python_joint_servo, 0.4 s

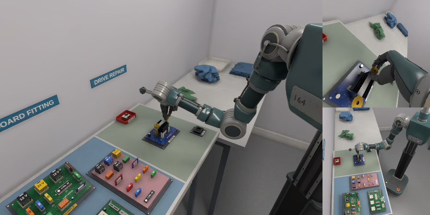R joints 4 11 35 100 -33 -107 81, 307 -511 102, 0 -1 -100, -60 -80 1, 18, tips 15 30 124, 24 62 125, 6 63 124, -10 43 56, -22 41 51. Torso joints 889. Base. Camera 542 304 681, -21 -82 -53, -97 24 1
arm.servo_j([0.076, 0.190, 0.615, 1.740, -0.572, -1.866, 1.405])
arm.gripper.move(0.018)
arm.move_thumb(0.015, 0.030, 0.124)
arm.move_index(0.024, 0.062, 0.125)
arm.move_middle(0.006, 0.063, 0.124)
arm.move_ring(-0.010, 0.043, 0.056)
arm.move_little(-0.022, 0.041, 0.051)
torso.move(0.889)
base.move(0.000, 0.000, 0.000)

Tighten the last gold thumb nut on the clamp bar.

arm.servo_j([-0.029, 0.208, 0.594, 1.829, -0.460, -1.756, 1.234])
arm.gripper.move(0.023)
arm.move_thumb(0.014, 0.027, 0.124)
arm.move_index(0.024, 0.065, 0.125)
arm.move_middle(0.006, 0.066, 0.124)
arm.move_little(-0.021, 0.041, 0.052)
